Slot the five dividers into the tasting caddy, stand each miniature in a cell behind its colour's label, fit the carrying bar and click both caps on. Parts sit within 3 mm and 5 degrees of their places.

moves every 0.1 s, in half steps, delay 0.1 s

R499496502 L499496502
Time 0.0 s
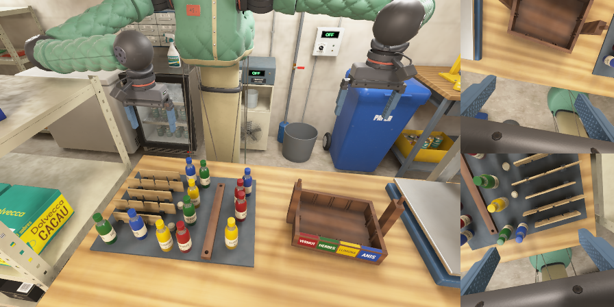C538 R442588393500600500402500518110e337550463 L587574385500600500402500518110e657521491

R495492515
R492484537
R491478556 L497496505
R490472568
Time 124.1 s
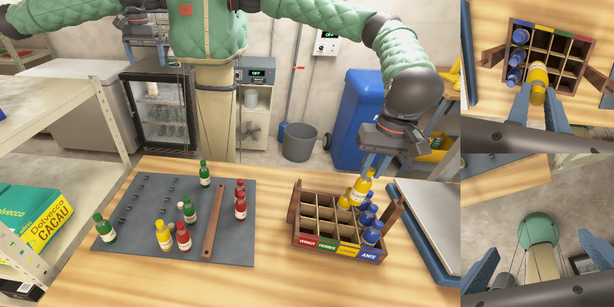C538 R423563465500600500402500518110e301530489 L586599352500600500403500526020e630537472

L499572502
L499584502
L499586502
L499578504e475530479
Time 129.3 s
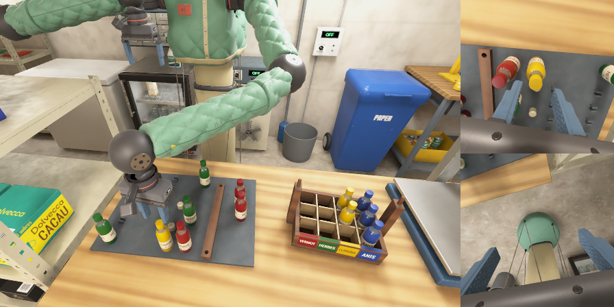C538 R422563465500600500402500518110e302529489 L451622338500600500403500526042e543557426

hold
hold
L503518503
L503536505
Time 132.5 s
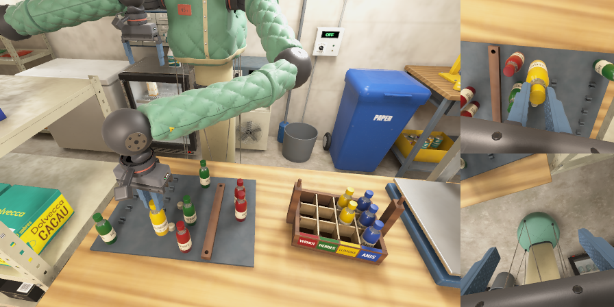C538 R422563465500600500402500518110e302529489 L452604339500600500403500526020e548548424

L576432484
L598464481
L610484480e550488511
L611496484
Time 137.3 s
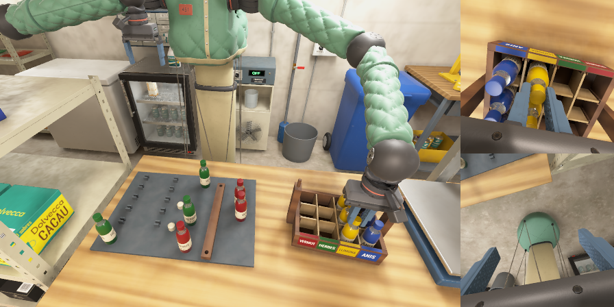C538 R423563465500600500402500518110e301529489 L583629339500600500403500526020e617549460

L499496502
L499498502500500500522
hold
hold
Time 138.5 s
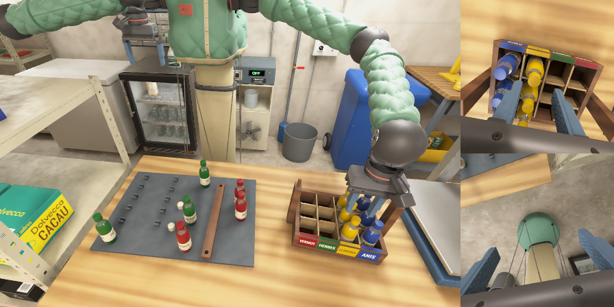C538 R423563465500600500402500518110e301530489 L580616339500600499403500526042e619546461

L402490519e466510469
L396498521e462516468
L394504521e457520467
L390504522e453522466
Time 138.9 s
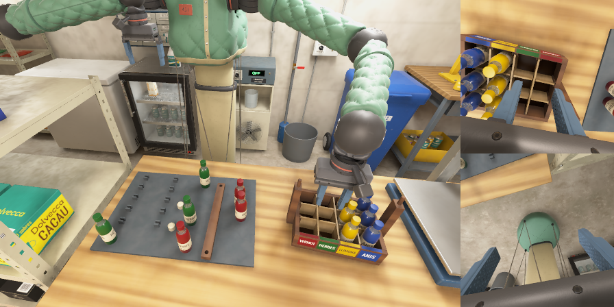C538 R423563465500600500402500518110e301530489 L559615343500600500403500526042e616546458

L394504523e450522463
L393502524
L396502523
L390502522
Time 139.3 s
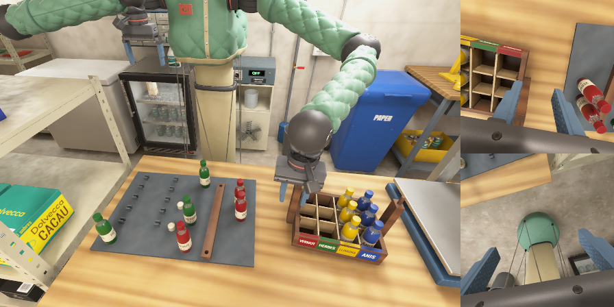C538 R423563465500600500402500518110e302530489 L537616347500600500403500526042e609549453

L392504522
L390504522e435518460
L394502521e433516460
L396500521e429520461
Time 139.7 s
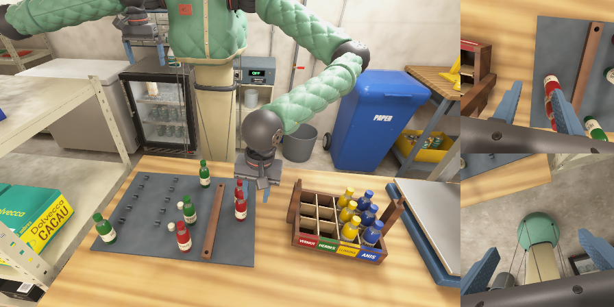C538 R423563465500600500402500518110e302530489 L513618351500600500403500526042e599553447

L394504521e425522462
L394504521e423520463
L394502521e420522466
L394502521e418520468
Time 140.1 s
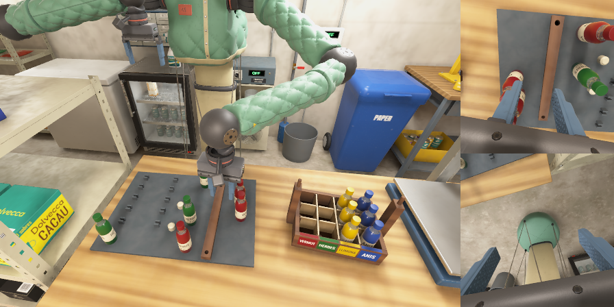C538 R423563465500600500402500518110e302530489 L487619356500600500403500526042e583557439

L400504522e419518470
L410506519e422518473
L436504515e438514480
L459502510
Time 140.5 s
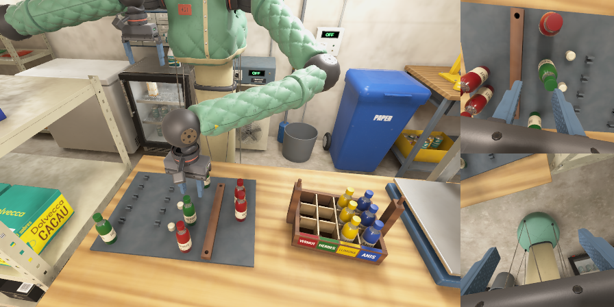C538 R422563465500600500402500518110e302529489 L470621359500600500403500526042e573560436

L483500506
hold
hold
hold
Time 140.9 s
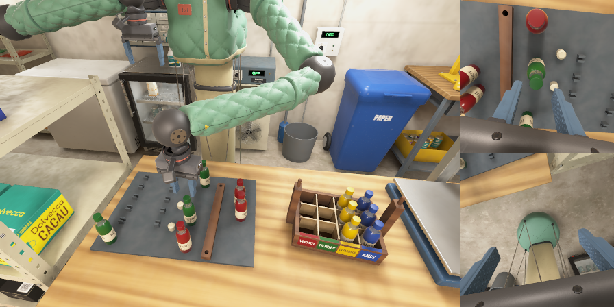C538 R422563465500600500402500518110e302529489 L466622360500600500403500526042e569561434

hold
hold
L500498500
L502498500
hold
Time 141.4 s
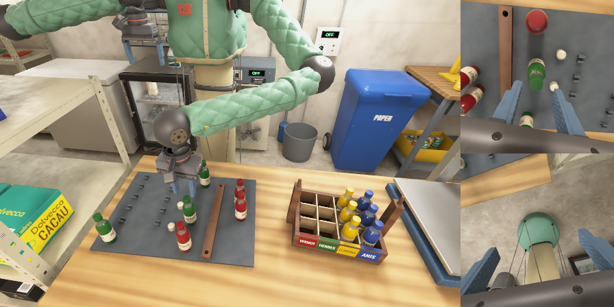C538 R422563465500600500402500518110e302529489 L466622359500600500403500526042e569561434

hold
hold
L503518503
L503538503
L501542504
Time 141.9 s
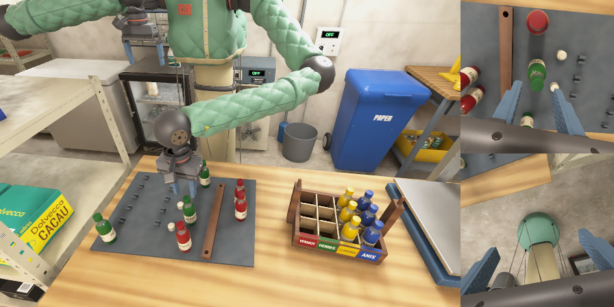C538 R422563465500600500402500518110e302529489 L466625359500600500403500526042e569563435

L501534504
L501520504
hold
hold
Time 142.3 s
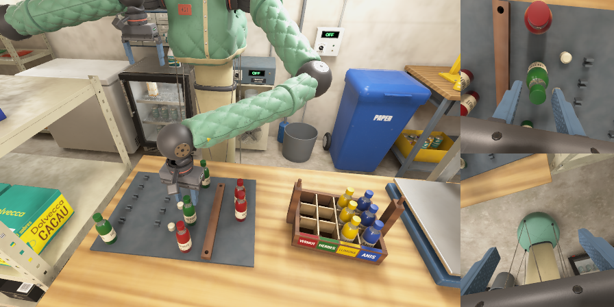C538 R422563465500600500402500518110e302529489 L466631360500600500403500526042e568565436

hold
L502496501500500500460
L500496502500500500460
L500496502500500500460
L500498502500500500468
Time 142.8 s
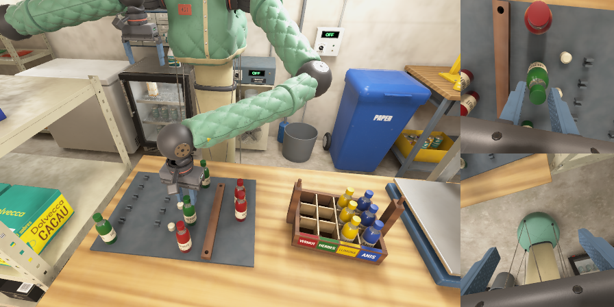C538 R422563465500600500402500518110e302529489 L466631360500600500403500526020e568565436

hold
hold
L502488501
L502470501
L509444502e500476490
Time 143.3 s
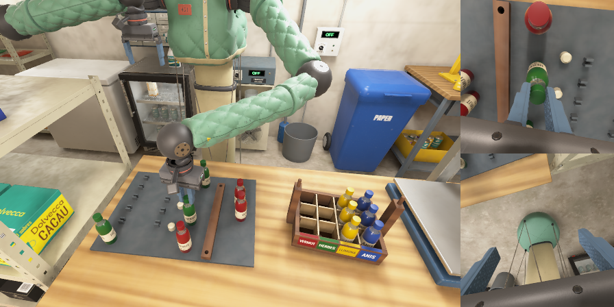C538 R422563465500600500402500518110e302529489 L467629359500600500403500526020e569564436

L524418505
L545406508
L570412508
L584422509
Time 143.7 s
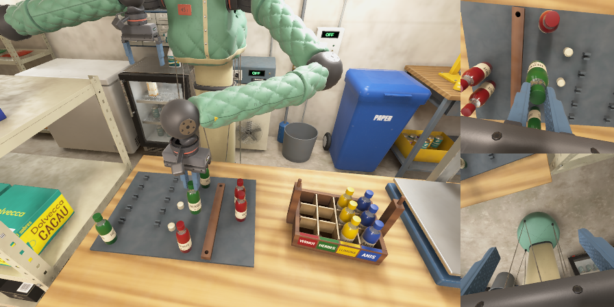C538 R422563465500600500402500518110e302529489 L476611360500600499403500526020e578556436

L588430508e557464515
L588434508
L593436509
L593446511
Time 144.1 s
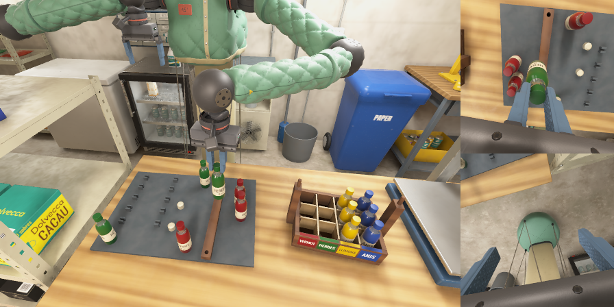C538 R423563465500600500402500518110e302529489 L493599362500600500403500526020e590550440

L597450510
L599454511
L601458511e553474533
L601458511e551472533
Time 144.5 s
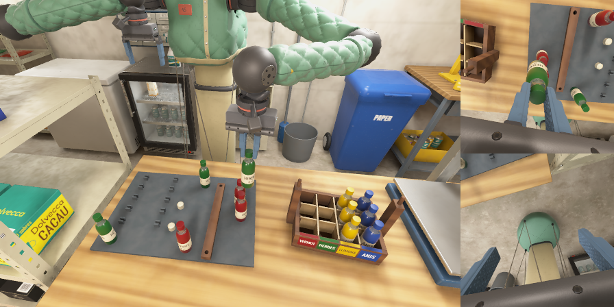C538 R423563465500600500402500518110e302530489 L517588364500600500403500526020e609543451

L603458508e550472535
L601462509
L603468510
L604482512
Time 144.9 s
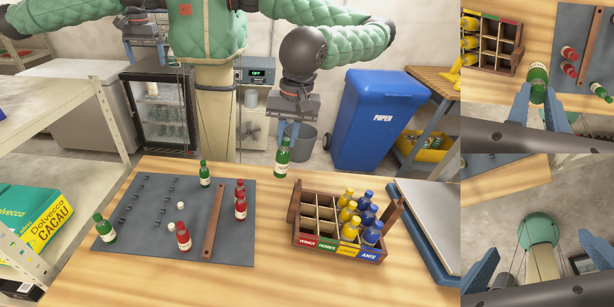C538 R423563465500600500402500518110e302530489 L540581365500600500403500526020e622536462

L603496510
L601514511
L595536510
L589548510e521502528
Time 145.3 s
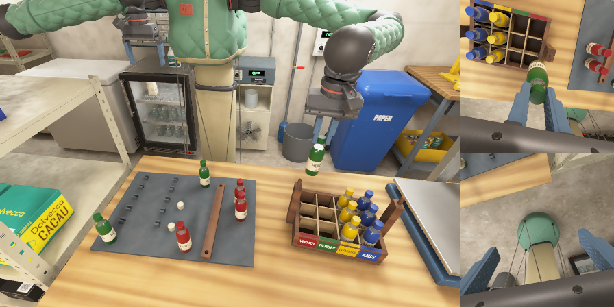C538 R423562465500600500402500518110e301530489 L562585367500600500403500526020e632534473

L578554508e516504523
L557544507e507508513
L541532507e501510504
L520514506e494508493
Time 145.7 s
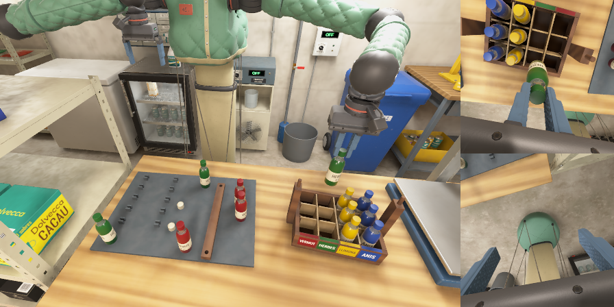C538 R423563465500600500402500518110e301530489 L576596368500600500403500526020e637534480

hold
hold
hold
hold
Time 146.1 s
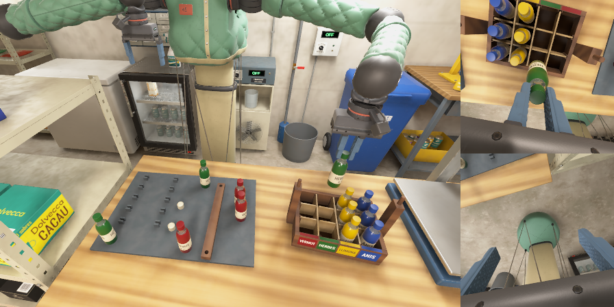C538 R423563465500600500402500518110e301530489 L577596368500600500403500526020e637534481

hold
hold
L497494503
hold
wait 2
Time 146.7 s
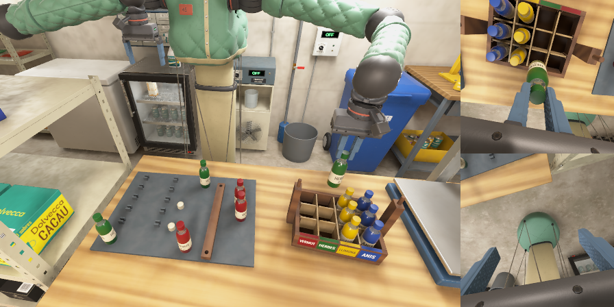C538 R423563465500600500402500518110e301530489 L577596368500600500403500526020e637534481

L497508505
L497526505
L497552503
L499572502
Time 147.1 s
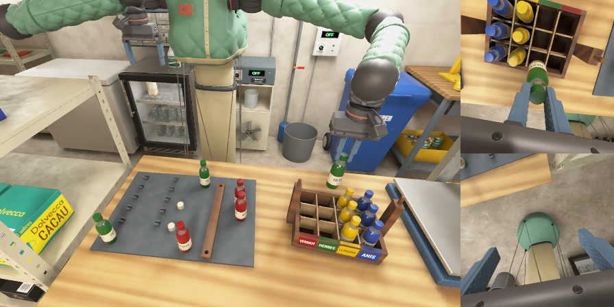C538 R423563465500600500402500518110e301530489 L576599368500600500403500526020e637535481

L499584502
L499586502
L497580505e479532480
L499564504e479528480
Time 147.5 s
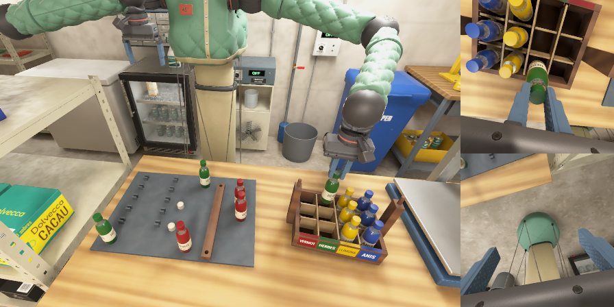C538 R423563465500600500402500518110e301530489 L576620368500600500403500526020e635542479

L499544504e482524484
L497526503e484518485
L499510502
hold
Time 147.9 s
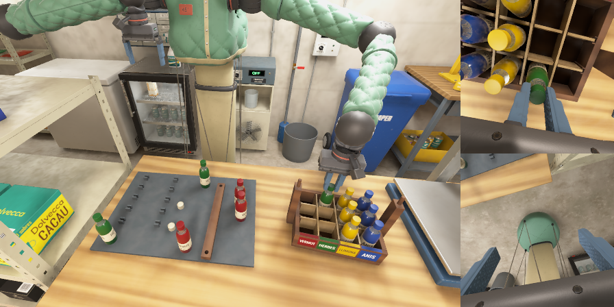C538 R423563465500600500402500518110e301530489 L576629369500600500403500526020e633544479

hold
L499498502500500500522
hold
hold
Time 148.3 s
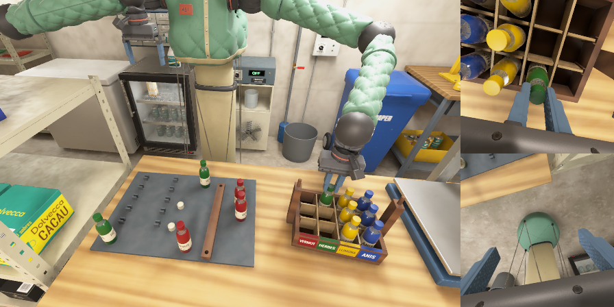C538 R423563465500600500402500518110e301530489 L576629369500600500403500526021e633544479

hold
L499492502
L499476502
L497458503
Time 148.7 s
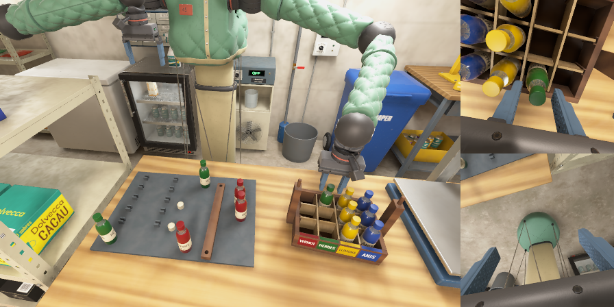C538 R423563465500600500402500518110e301530489 L576630368500600500403500526042e634544479

L492434508
L481422515
L456442531
L429472548
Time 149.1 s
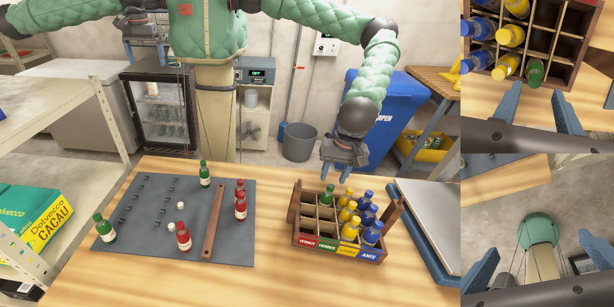C538 R423563465500600500402500518110e301530489 L573616370500600499403500526042e636540480

L413494556
L406502555e480514476
L402504554
L403504550
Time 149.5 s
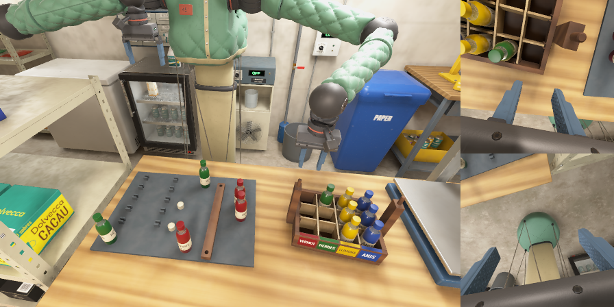C538 R423563465500600500402500518110e301530489 L557615380500600499403500526042e635541479

L399504549
L400504545
L397504541
L396504537e449532450
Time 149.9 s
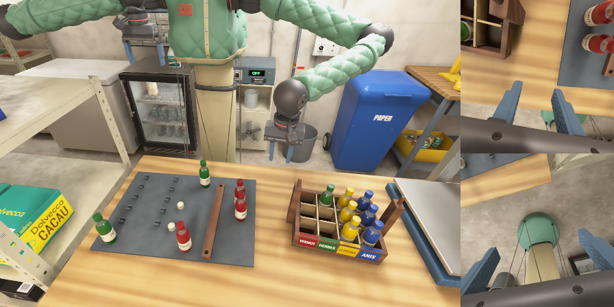C538 R423563465500600500402500518110e302530489 L533617391500600499403500526042e628548473

L392504532e442532446
L392504528e436536445
L393504526e429540445
L394504521e425540446
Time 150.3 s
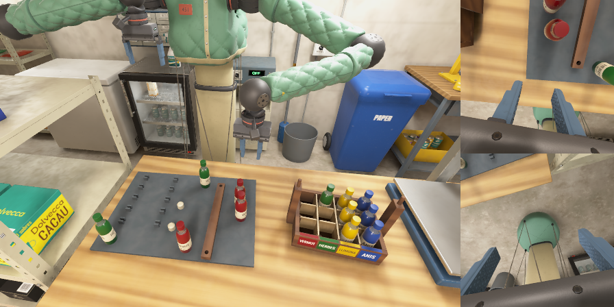C538 R423563465500600500402500518110e302530489 L513618396500600500403500526042e619553465

L391504518e419538443
L393504515
L396506512
L409506507
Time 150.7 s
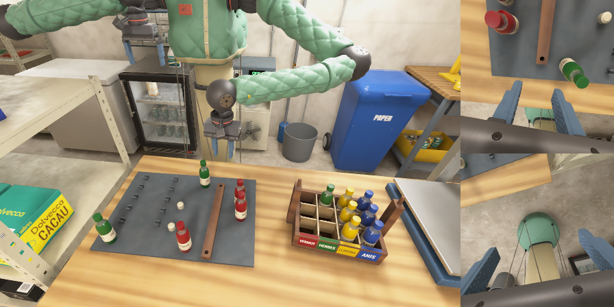C538 R423563465500600500402500518110e302530489 L487620400500600500403500526042e600562452

L435506503
L460502503
L482500502
L497498503
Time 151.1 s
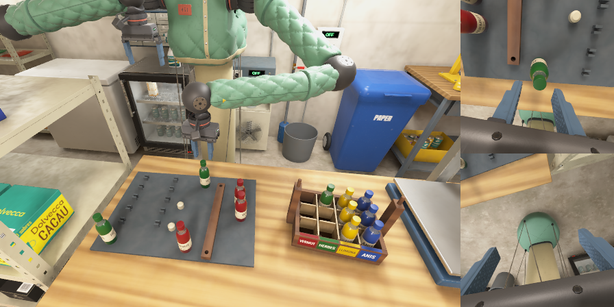C538 R422563465500600500402500518110e302530489 L475622400500600500403500526042e592565448

hold
hold
hold
hold
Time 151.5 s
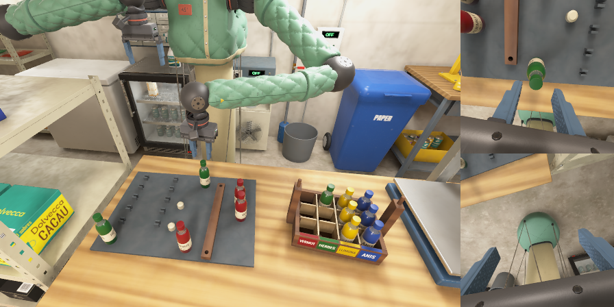C538 R423563465500600500402500518110e302530489 L474622401500600500403500526042e592565448

L500498502
L502498501
L502498501
hold
hold
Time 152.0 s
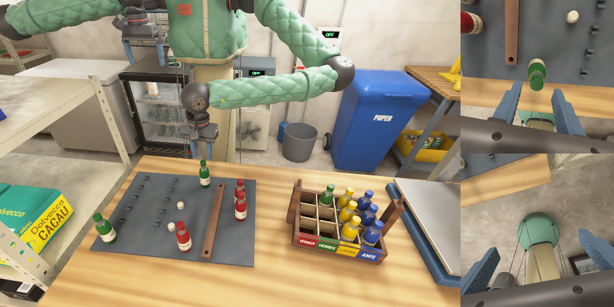C538 R422563465500600500402500518110e302530489 L475622400500600500403500526042e592565448

L500518502
L501536504e487514499
L501542504e487514499
L499532502
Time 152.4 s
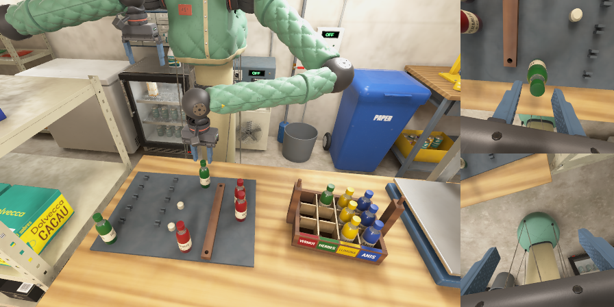C538 R422563465500600500402500518110e302530489 L475628400500600500403500526042e592567449

L499518502
L500504502
hold
hold
L500496502500500500460
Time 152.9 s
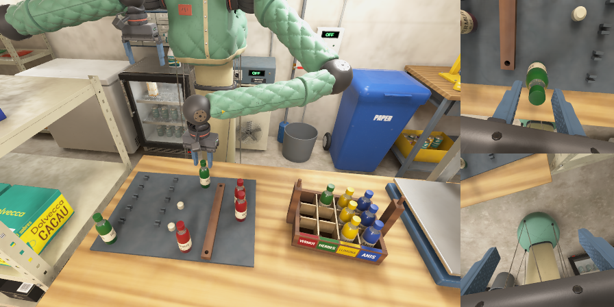C538 R422563465500600500402500518110e302530489 L475631400500600500403500526042e591568449

L500496502500500500460
L500498502500500500460
L500498502500500500475
hold
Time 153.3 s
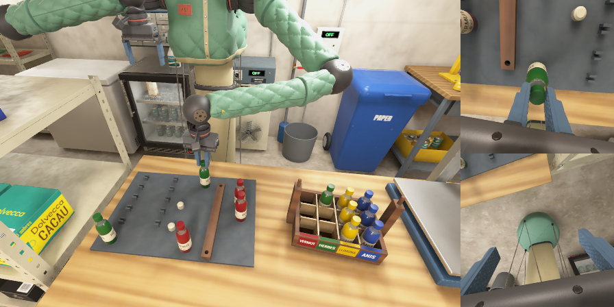C538 R422563465500600500402500518110e302530489 L475631400500600500403500526020e591568449

hold
L500494502
L500480502
L502458501
L512428497
L527408492
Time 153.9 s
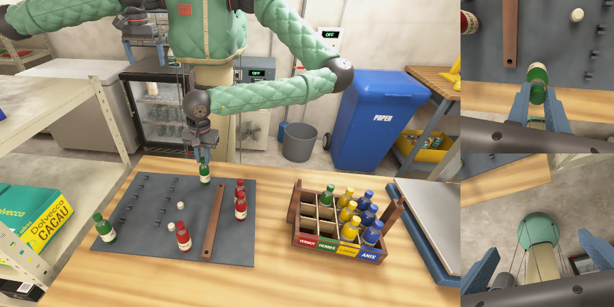C538 R422563465500600500402500518110e302530489 L476623400500600500403500526020e593565448

L547408481
L565416472e536452504
L575428470e539454509
L580430464e538458512
